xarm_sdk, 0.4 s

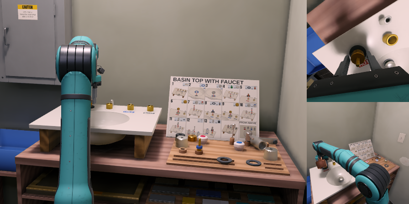R 800 73 973, 0 1 -100, -39 -92 -1, 50. Base. Camera -841 -192 1328, 98 -2 -21, -2 -100 3
arm.set_servo_cartesian([800.0, 72.8, 973.4, -179.5, 0.1, -23.2])
arm.set_gripper_position(388)
base.move(0.0, 0.0, 0.0)

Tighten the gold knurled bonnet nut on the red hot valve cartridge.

arm.set_servo_cartesian([799.7, 72.5, 974.2, -180.0, 0.2, -7.8])
